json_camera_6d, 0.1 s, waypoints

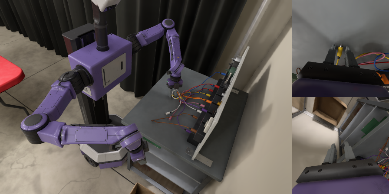R -16 268 775, 21 64 74, -20 -72 67, 27. L 187 -14 1230, -4 82 57, 97 -9 21, 30. Base. Camera 1674, 8 -69 -72
{"right": {"position": [-0.016, 0.268, 0.775], "rotation": [-0.959, 0.284, 0.024, -0.196, -0.718, 0.668], "gripper": 0.027}, "left": {"position": [0.187, -0.014, 1.230], "rotation": [-0.223, -0.566, 0.794, 0.974, -0.095, 0.206], "gripper": 0.030}, "base": [0.000, 0.000, 0.000]}

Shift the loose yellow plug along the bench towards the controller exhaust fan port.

{"right": {"position": [-0.015, 0.267, 0.775], "rotation": [-0.957, 0.289, 0.018, -0.205, -0.720, 0.664], "gripper": 0.027}, "left": {"position": [0.187, -0.014, 1.230], "rotation": [-0.230, -0.566, 0.792, 0.973, -0.101, 0.210], "gripper": 0.000}, "base": [0.000, 0.000, -0.001]}
